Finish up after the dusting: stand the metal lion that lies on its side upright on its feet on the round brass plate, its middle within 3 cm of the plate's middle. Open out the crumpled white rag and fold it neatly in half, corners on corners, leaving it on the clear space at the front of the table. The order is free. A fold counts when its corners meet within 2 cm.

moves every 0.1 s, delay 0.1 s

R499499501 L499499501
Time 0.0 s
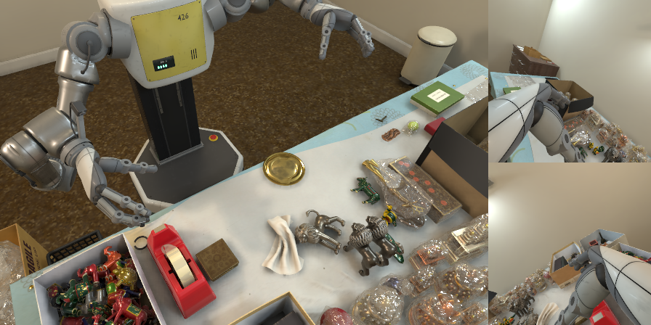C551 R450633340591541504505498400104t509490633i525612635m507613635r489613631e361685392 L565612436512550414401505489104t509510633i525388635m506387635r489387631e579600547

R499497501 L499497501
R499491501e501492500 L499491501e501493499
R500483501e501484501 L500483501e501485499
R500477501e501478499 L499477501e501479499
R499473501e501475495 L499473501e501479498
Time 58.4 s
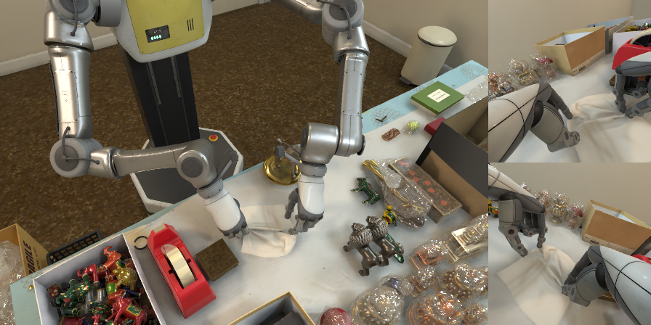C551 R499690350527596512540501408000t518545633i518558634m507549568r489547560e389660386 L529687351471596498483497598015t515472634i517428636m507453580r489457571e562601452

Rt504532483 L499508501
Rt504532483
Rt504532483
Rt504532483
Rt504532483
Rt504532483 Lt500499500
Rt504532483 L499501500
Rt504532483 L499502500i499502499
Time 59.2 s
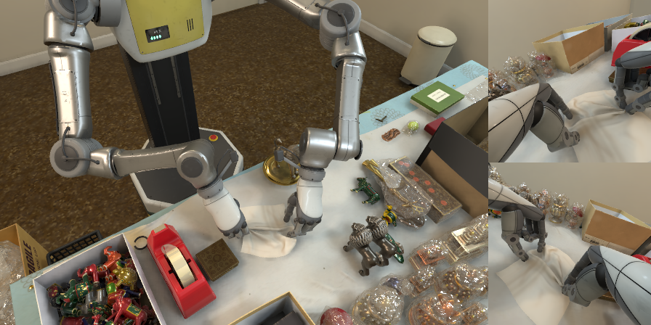C551 R499690350527596512540501408000t518545633i518558634m507549568r489547560e389660386 L529690351471596497483498598015t515472634i517428636m507453580r489457571e561604452

Rt504532483 L499502502t500498500i500503500
Rt504532483 Lt501488497i501512497m500500498r500500498
Rt504532483 L499501503t502476492i504524492m500500496r500500497
Rt504532483 L499501503t504466486i506533485r500500497
Rt504532483 L499500502t501479491i503519491m500500497r500500497
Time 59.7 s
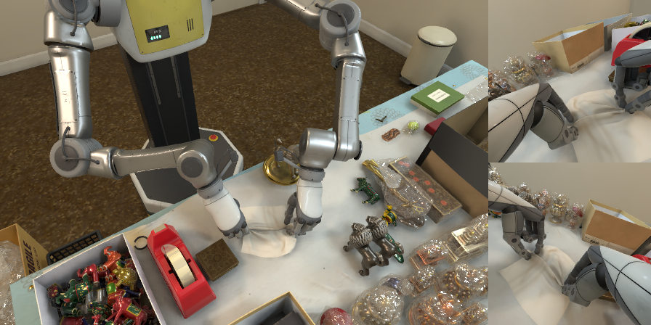C551 R499690350527596512540501408000t518545633i518558634m507549568r489547560e389660386 L529691352471596497483498598000t517458631i518442632m507453577r489456569e561604453

Rt504532483 L499500502t500488496i501511496m500500497r500500497
Rt504532483 L498500502t500493498i500507498m500500497r500500497
Rt504532483 L499500502t500492498i499508497m500500497r500499497
Rt504532483 L499501502t500490497i501510497m500500497r500499497
Rt504532483 L499502503t501485495i502514495m500500497r500499497
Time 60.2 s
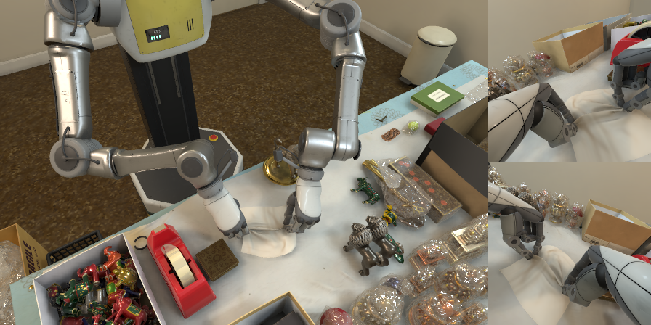C551 R499690350527596512540501408000t518545633i518558634m507549568r489547560e389660386 L529691352471596497483498598000t517457632i518442633m507453572r489456564e561603453

Rt504532483 Lt501481493i503518492m500500497r500499497
Rt504532483 L499502503t502477490i504522489m500499497
Rt504532483 Lt503474488i503526486r500499499
Rt504532483 Lt503472486i501529484m500499499r500499499
Rt504532483 Lt503471485i503530483
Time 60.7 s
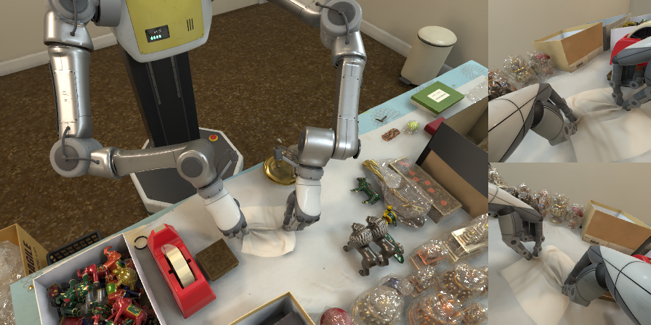C551 R499690350527596512540501408000t518545633i518558634m507549568r489547560e389660386 L528691353471596497483498598000t518456632i520442634m507452568r489454561e562603453

Rt504532483 Lt503470485i505530483
Rt504532483 Lt504470485
Rt504532483 Lt503470485
Rt504532483 Lt504470485i506531483
Rt504532483 Lt504470485
Rt504532483 Lt504469484
Rt504532483 Lt504468484i506531482
Rt504532483 Lt504468484
Rt504532483 Lt504468484
Rt504532483 Lt504468484
Rt504532483 Lt504468484
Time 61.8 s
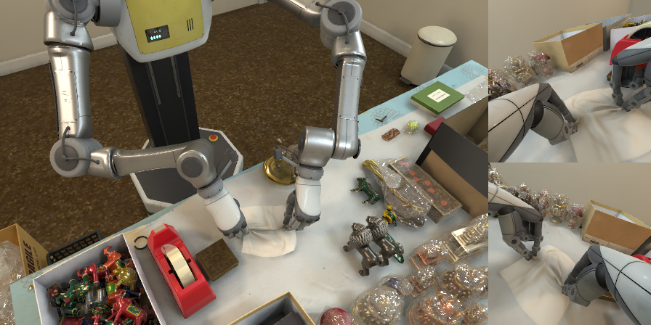C551 R499690350527596512540501408000t518545633i518558634m507549568r489547560e389660386 L528691353471596497483498598000t518456633i518443634m507452568r489454560e562603453

Rt504532483 Lt504468484
Rt504532483 Lt504468483
Rt504532483 Lt504468483
R499502500t504532483 L499502501t504467483
R499500500t504532483 L499499501t504467483
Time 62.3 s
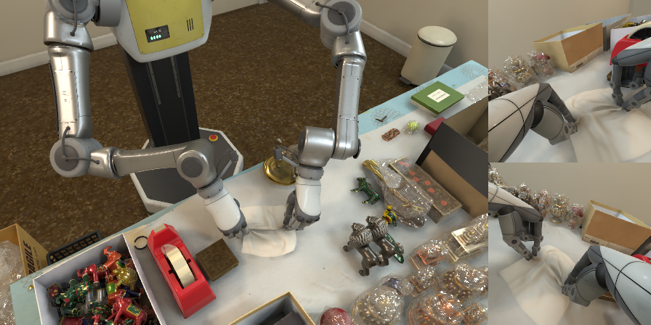C551 R499690350527596512540501408000t518545633i518558634m507549568r489547560e389660386 L528691353471596497483498598000t518456633i518443634m507452568r489454560e562603453

R499495500500501500500t504532483 L499494502500499500500t504467483
R499488499t504532483 L499488502499498501500t504467483i506532481
R499480498499501499500t503529486i506471485 L497480503498496501500t503474488i505526486m500499499r500499500
R499473496498502499500t502521491i504479490m500500499 L496473505498493500500t502482493i503519492m500499498r500499499
R499470492498500499500t501514495i502486495r500501499 L495469506498490500500t501484494i502516493m500500499
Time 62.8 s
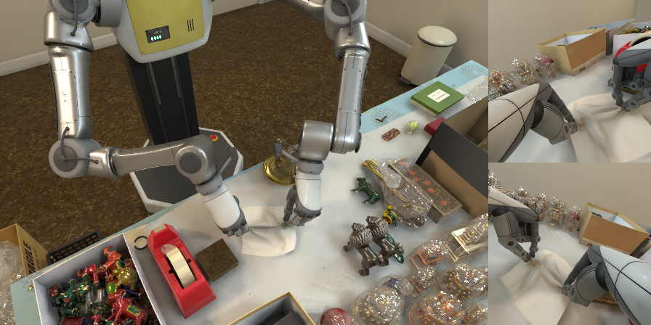C551 R498683348528595511537499407000t518544633i518557634m507549567r489547560e390658384 L528683354470595493476500597000t517456633i518443635m507451567r489453560e562591452

R499470490499495498500t501514495 L493470507498487501500t502480492i504520491e491452492
R499473488500490497500t501514495 L492473507498484501500t503476490i505524489r500500501e495470497
R499476487499486497500t501517494i503484493m500500501r500499501 L491476507498483500500t503473487i506527486m500500501e500486502
R500480489499485498500t502517493 L493480506498484500500t503469485i506530483e500493501
R500484492499488498500t502521491i504480491 L494484504498487500500t504466482i507533480
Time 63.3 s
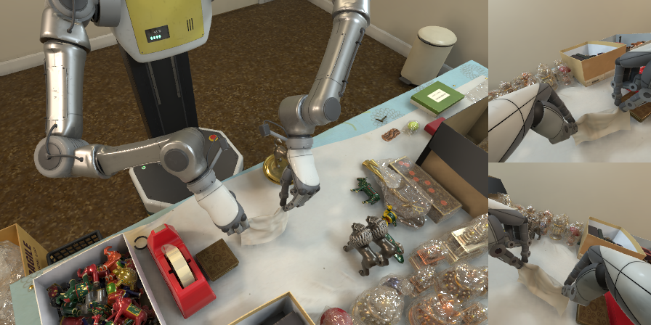C551 R498669342529595514554496416000t517544634i518557635m507549567r489547560e387649376 L525669356472594480450504587000t517457633i518443635m507451567r489453560e561575452

R499490495500492498500t503524489i505477488 L496490503499492500500t504466482
Rt502523490i504478489 L498496502t504466482
R500498500t501515494i502486494m500500499 Lt503469485i506531483
Rt501515494 Lt503474488i505526487
Rt501515494i503485494 Lt502481493i504519492m500500499r500500499
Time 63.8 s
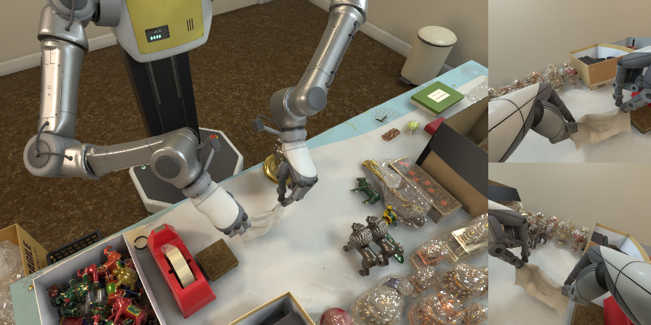C551 R498667340530594517560495420000t517544633i518557635m507549567r489546560e385646374 L524667356473594477444505583000t517456633i518443635m507451568r489453560e561574452

Rt501515494m500500501 L499499501t502484494i503516493
Rt501515494 Lt501484494
Rt501515495 Lt501484494
Rt501515495 Lt502484494m500500501r500500501
Rt501515494 Lt501484494
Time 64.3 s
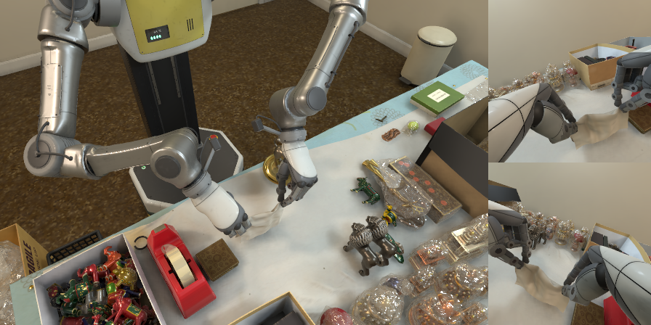C551 R498667340530594517560495420000t517544634i519558635m507549568r489546560e385646375 L524667356474594477444505583000t517456634i520443635m507451567r489453560e561574452

Rt502515494 Lt501484494
Rt502515494 Lt502484494
Rt502515494 Lt502484494
Rt502515494 Lt502484494i501517493
Rt502515494 Lt501484494
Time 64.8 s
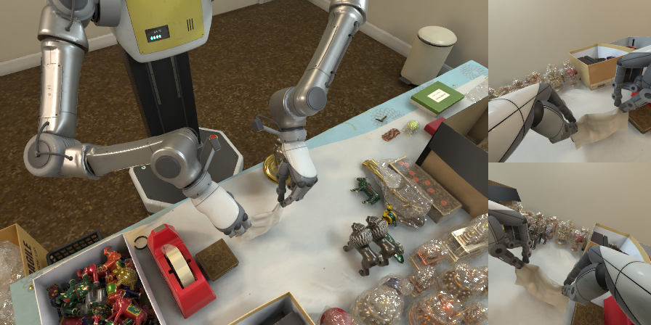C551 R498667340530594517560495420000t518544634i519558635m507549568r489546560e385646375 L524667356474594477444505583000t517456634i520442635m507451568r489453560e561574452

Rt502515494 Lt501484494
Rt502515494 Lt501484494
Rt502515494 Lt502484494
Rt502515494 Lt502484494
Rt502515494 Lt502484494
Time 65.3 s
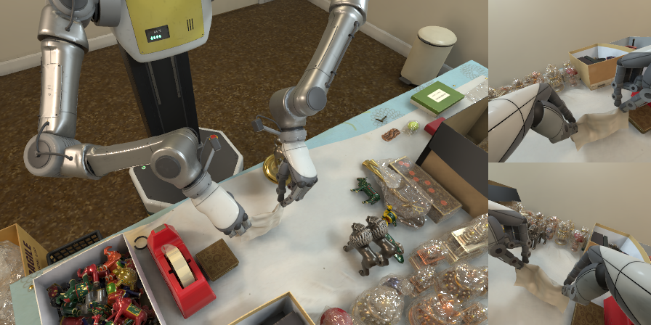C551 R498667340530594517560495420000t518544634i519558635m507549568r489546560e385646375 L524667356474594477444505583000t517457634i519443635m507451568r489453560e561574452

Rt502515494 Lt502484494
Rt502515494 Lt502484494
Rt502515494 Lt502484494
Rt502515494 Lt502484494
Rt502515494 Lt502484494
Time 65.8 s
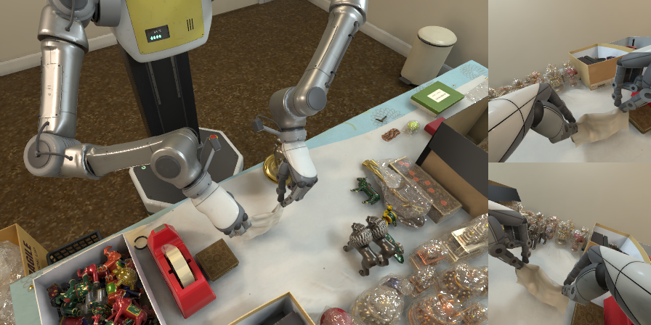C551 R498667340530594517560495420000t518544634i519558635m507549568r489546560e385646375 L524667356474594477444505583000t517457634i519443635m507451568r489453560e561574452

Rt502515494 Lt502484494
Rt502515494 Lt502484494
Rt502515494 Lt502484494
Rt502515494 Lt502484494
Rt502515494 Lt502484494
Rt502515494 Lt502484494
Rt502515494 Lt502484494
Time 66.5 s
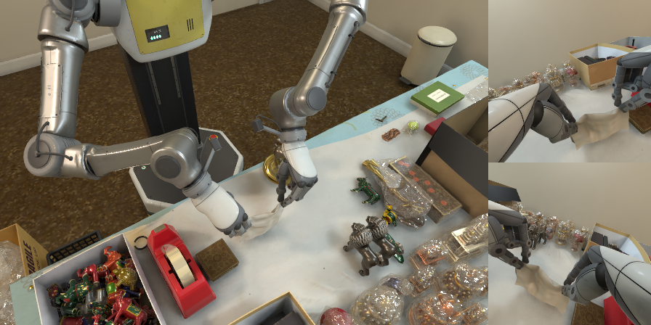C551 R498667340530594517560495420000t518544634i519558635m507549568r489546560e385646375 L524667356474594477444505583000t517457634i519443636m507451568r489453560e561574452

Rt502515494 Lt502484494
Rt502515494 Lt502484494
Rt502515494 Lt502484494
Rt502515494 Lt502484494
Rt502515494 Lt502484494
Rt502515494 Lt502484494
Rt502515494 Lt502484494
R501500499t502515494 L502500498t502484494
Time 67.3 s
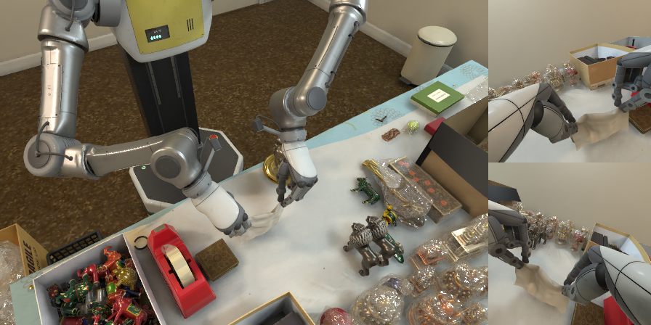C551 R498667340530594517560495420000t518544634i519558635m507549568r489546560e385646375 L524667356474594477444505583000t517457634i519443636m507451568r489453560e561574452

R505501494t502515494 L505502493t502484494
R508504488t502515494 L508505488t502484494
R510508484t502515494e512495496 L510509484499499499500t502484494
R507511489t502517493i502482492 L507513489t502484494
R499511501t502521491i503479490 L499517502t502480492i503521491
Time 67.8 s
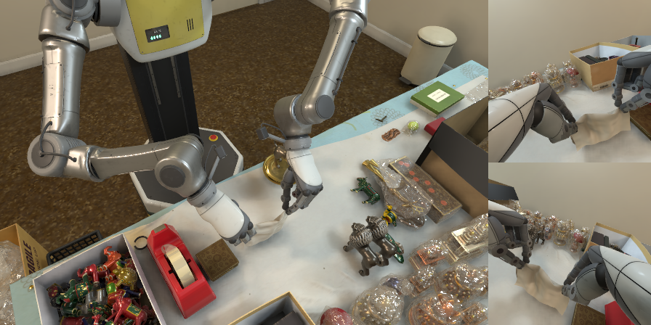C551 R502670334529594517560496420000t518544634i519558635m507549568r489546560e389645373 L528670350474594477444505582000t517457634i519442636m507451568r489453560e559578449

R492511513499500500500t502519492i503481491 L492517513t502482493i502519492
R488510520498500500500t501515494i503485494 L488514520500500499500t502484494i503517493
R486510523498500500500t501515494 L486511524500500498500t501483494
R485509525498500500500t501517493i501483492 L484508525499500498500t502484494
R485509525498500500500t502521491i502479490 L483508525499500498500t502484494
